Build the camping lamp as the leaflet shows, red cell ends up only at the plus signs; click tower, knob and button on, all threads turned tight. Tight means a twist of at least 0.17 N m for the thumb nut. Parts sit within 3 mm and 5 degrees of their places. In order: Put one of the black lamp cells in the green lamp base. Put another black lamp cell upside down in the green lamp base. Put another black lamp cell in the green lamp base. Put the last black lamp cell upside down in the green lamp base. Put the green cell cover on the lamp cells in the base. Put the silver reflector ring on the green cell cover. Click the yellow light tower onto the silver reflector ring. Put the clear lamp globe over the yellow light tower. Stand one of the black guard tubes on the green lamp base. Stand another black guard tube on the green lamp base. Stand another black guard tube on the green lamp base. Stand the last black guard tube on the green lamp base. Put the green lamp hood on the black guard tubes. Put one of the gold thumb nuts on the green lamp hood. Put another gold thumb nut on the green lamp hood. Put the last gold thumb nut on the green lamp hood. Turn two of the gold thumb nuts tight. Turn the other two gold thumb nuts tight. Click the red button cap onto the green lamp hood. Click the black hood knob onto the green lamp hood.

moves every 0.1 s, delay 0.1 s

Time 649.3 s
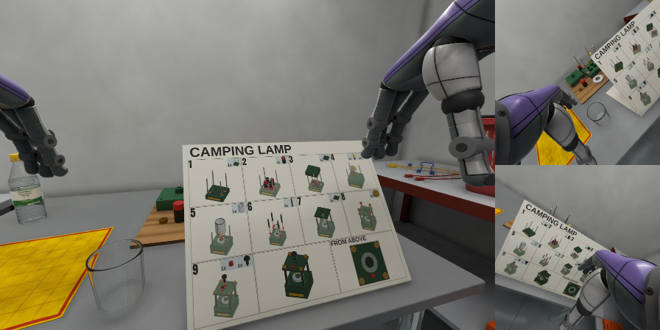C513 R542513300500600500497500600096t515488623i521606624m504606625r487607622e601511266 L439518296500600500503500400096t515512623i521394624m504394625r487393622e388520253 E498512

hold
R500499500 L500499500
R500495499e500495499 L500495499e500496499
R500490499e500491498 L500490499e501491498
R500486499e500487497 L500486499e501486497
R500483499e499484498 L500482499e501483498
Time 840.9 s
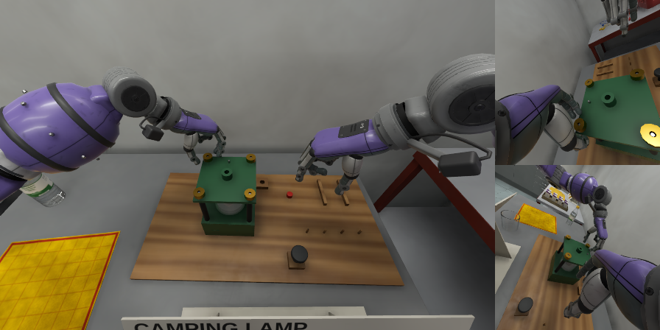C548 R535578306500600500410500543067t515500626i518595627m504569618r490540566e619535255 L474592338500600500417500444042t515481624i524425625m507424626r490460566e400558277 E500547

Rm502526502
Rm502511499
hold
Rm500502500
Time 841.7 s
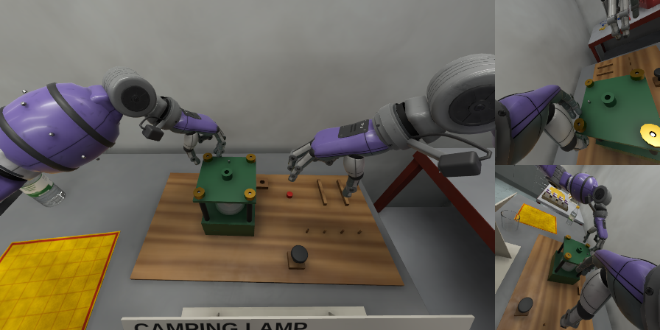C548 R535578306500600500410500543078t515502624i524595626m507595625r490540566e619535255 L474592338500600500417500444042t515481624i524425625m507424626r490460566e400558277 E500547

Rt500513500i500490500m500488500
Rt500513500i500490500m500488500
Rt500506500i500490500m500488500
Rt500503500i500490500m500495500
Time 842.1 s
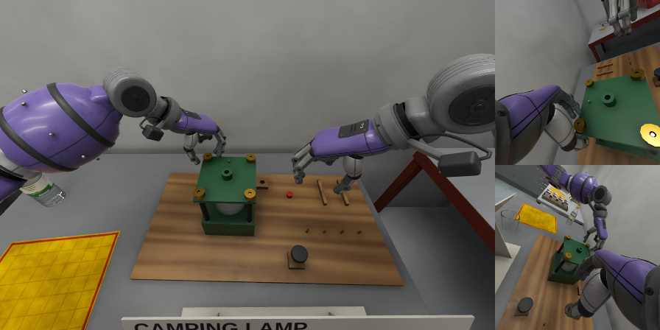C548 R535578306500600500410500543051t515516624i524582626m506581626r490540566e619535255 L474592338500600500417500444042t515481624i524425625m507424626r490460566e400558277 E500547

Rt500502500i500495500m500495500
Rt500498500i500499500m500499500
Rt500504499i500497499m500496499
Rt500501500i500499500m500498500
Rt500504500i500497500m500498500
Rt500500501i500501500m500501500
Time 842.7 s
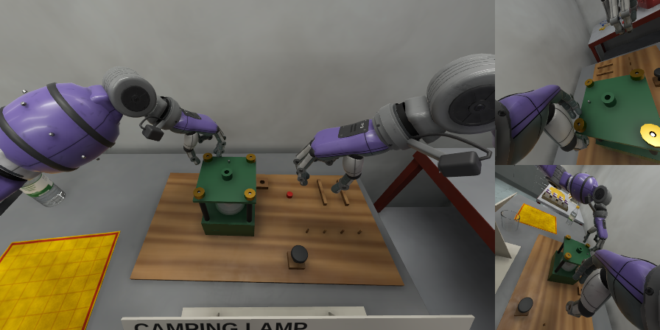C548 R535578306500600500410500543042t515518624i524575626m506575625r490540566e619535255 L474592338500600500417500444042t515481624i524425625m507424626r490460566e400558277 E500547

R494501500500495500500
R485502501500487500500t500499500i500501500
R476503503500478500500
R470504504500473500500m500499500
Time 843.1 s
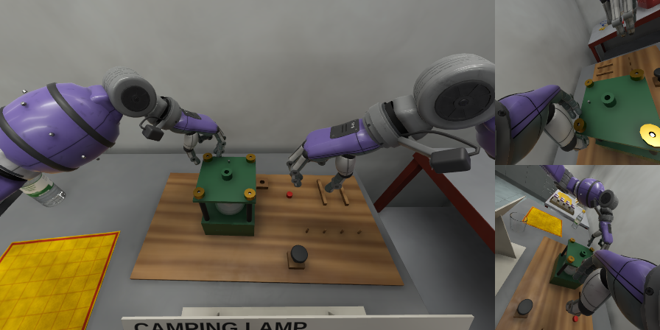C548 R530579306500600500404500527043t515518625i524576625m506576625r490540566e615536262 L474592338500600500417500444042t515481624i524425625m507424626r490460566e400558277 E500547

R466504503500470500500e473504539
R466504503500470500500e468503539
R465504503500470500500e465505538
R465505503500470500500e461507536
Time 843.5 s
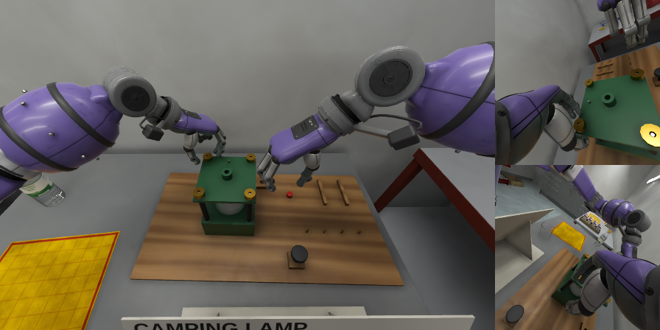C548 R514581308500600499402500479042t515518624i524575626m506575625r490540566e602537278 L474591338500600500417500444042t515481624i524425625m507424626r490460566e400557277 E500547

R467506503501470500500e459507533
R468508503501472500500e458507529
R475513502500478500500e465508521
R485517501500487500500
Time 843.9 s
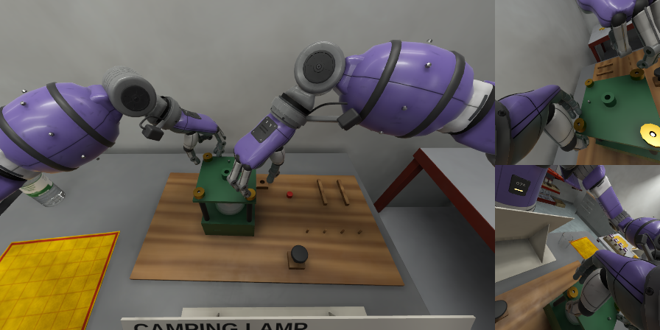C548 R503584309500600500415500447042t515518624i524575626m506575625r490540566e586541290 L474591338500600500417500444042t515481624i524425625m507424626r490460566e401558277 E500547

R494518501500495500500
R499518500
R500513500
hold
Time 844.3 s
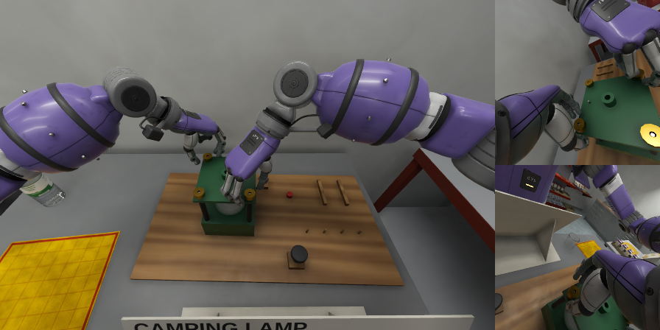C548 R501591309500600499418500443042t515518624i524575626m506575625r490540566e583544291 L474592338500600500417500444042t515481624i524425625m507424626r490460566e400558277 E500547

hold
hold
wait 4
R494501502 L507500499
R488501502 L512500498
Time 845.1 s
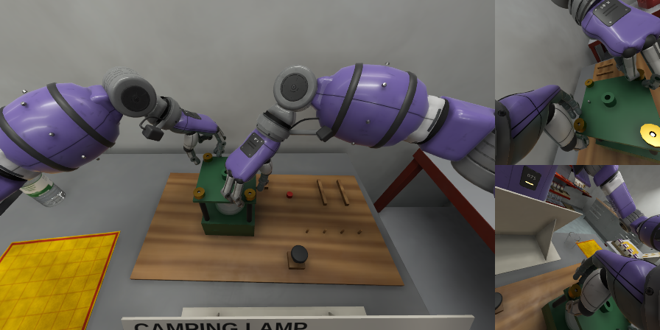C548 R501591309500600500417500444042t515518624i524575626m506575625r490540566e583545291 L475592338500600500417500444042t515481624i524425625m507424626r490460566e401558277 E500547

R491501497 L509500503
R498500490 L502500510
R502500486 L499500513
R502500486t501502500 L499499513
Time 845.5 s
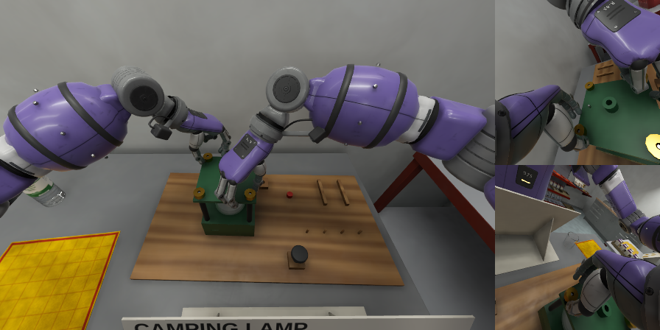C548 R499591307500600500417500444045t513515625i524575626m506575625r490540566e582545291 L477592340500600500417500444045t516484625i524425625m507424626r490460566e404558279 E500547

R498500486 L502499513t499496500
R494500487500500501500t503507500e501498500 L506499512t499494499
R489500490t502509499 L511500509t499492499
R487499496t500510499 L513500505t501491499
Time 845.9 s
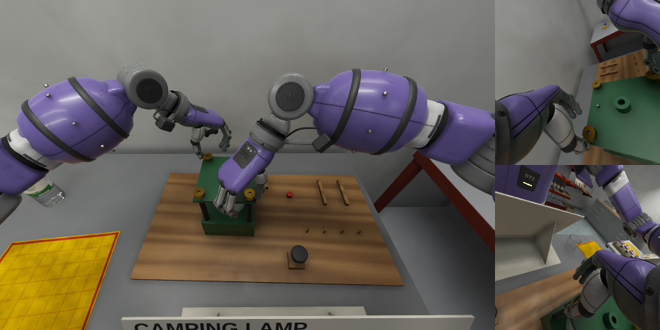C548 R497591302500600500417500444047t518514625i524575626m506575625r490540566e583545291 L479591345500600500417500444046t512486624i524425625m507424626r490460566e407558282 E500547

R486500501t498510499 L514500499t503492500
R487500506t496507499 L513500494t505493500
R490500510t494503499 L510500489t506496500
R495500514t494499500 L505501486t506500500
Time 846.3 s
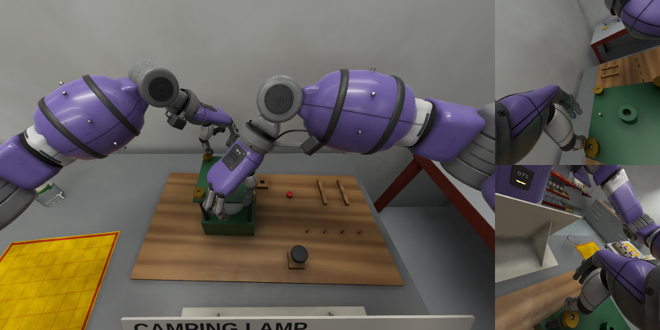C548 R492591303499600500417499444036t517524624i524575626m506575625r490540566e578545293 L483591345500600500417500444037t512476624i524425625m507424626r490460566e409558284 E500547

R501500513t496497500 L498501486500499500500t504503501
R506500512t497494501 L494501488t502505501
R510500508t499493501 L490501491t501508501
R513501505t501492501 L487500496t499508501
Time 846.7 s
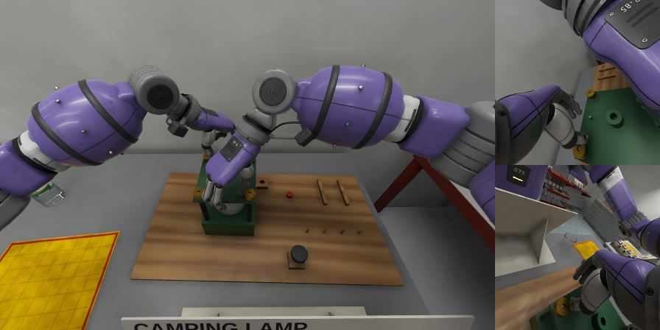C548 R493591308499600500417499444035t512525623i524575626m506575625r490540566e578545293 L483591339500600500418500443035t519475624i524425625m507424626r490460566e406559281 E500547

R514501499t503491501 L486500502t497509501
R513501494t505492501 L487500506t495508501
R509500489t507495501e512495495 L490500510t492506500
R505500486t508499501e509496496 L494500514t491502499
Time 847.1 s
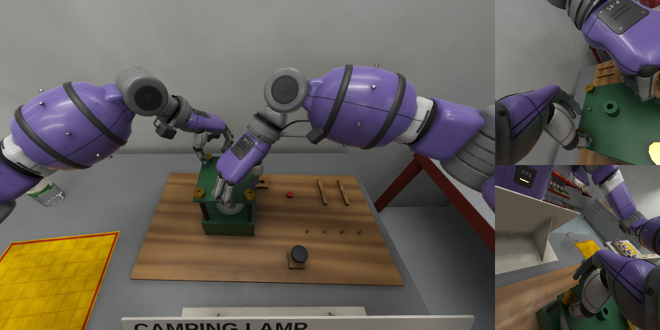C548 R498591307499600500417499444046t511514624i524575626m506575625r490540566e582545291 L478591340500600500418500443046t521485625i524425625m507424626r490460566e404558279 E500547

R499500487t505502501 L500499514t492498499
R494501488t503505500 L506500512t496496499
R490500492t501505500 L510500508t499496500
R487500495t499506500 L512500504t502495500
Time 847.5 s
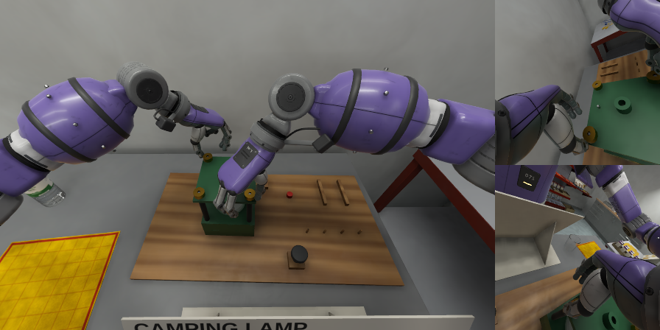C548 R497592302499600500417499444047t519513625i524575626m506575625r490540566e583545291 L479592345500600500418500443047t510486624i524425625m507424626r490460566e407558282 E500547

R487500501t497505499 L513500499
R488500506t495504499 L511501494t505496500
R491500511 L509501489t507496501
R496500513t492500500 L505501486t509499501
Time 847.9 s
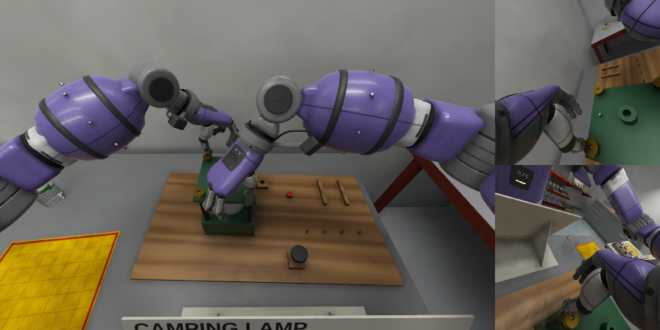C548 R492591303499600500417499444038t520523624i524575626m506575625r490540566e578545293 L484591344500600500417500444038t509477623i524425625m507424626r490460566e409559283 E500547

R502500514t492497500 L499501486t509503501
R507500513t493494501 L494502487t507507501
R511501511t495492501 L489502491t505509501
R514501506t498490501 L486501495t501510501
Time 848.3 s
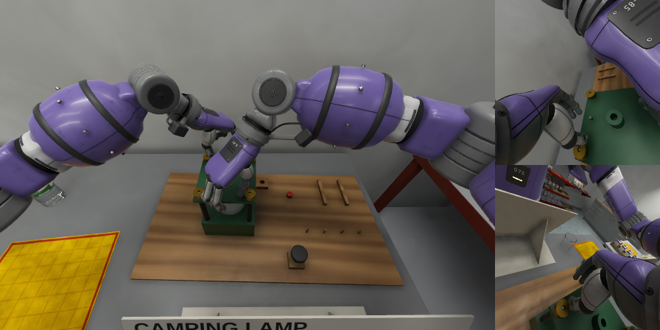C548 R493591308499600500417499444036t510524624i524575626m506575625r490540566e578545293 L482591339500600500418500443037t520476624i524425625m507424626r490460566e406559281 E500547

R514501500t501490501 L485500501t498509501
R513500494t504493501 L487500506t496505500e493495497
R509500490t505497501e510496496 L492500510t495502500
R505500488t507500500 L496500512t495499500
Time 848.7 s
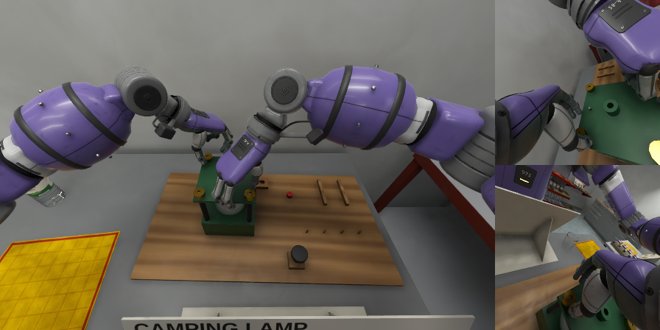C548 R498591307499600500417499444047t510513625i524575626m506575625r490540566e583545291 L478591340500600500418500443047t519486625i524425625m507424626r490460566e403558279 E500547

R499500488t506503500 L502499513t496497500
R495501488t505506500 L506500511t497495500
R490500491t502507500 L510500508t499494500
R487500496t500508499 L513500504t501493499
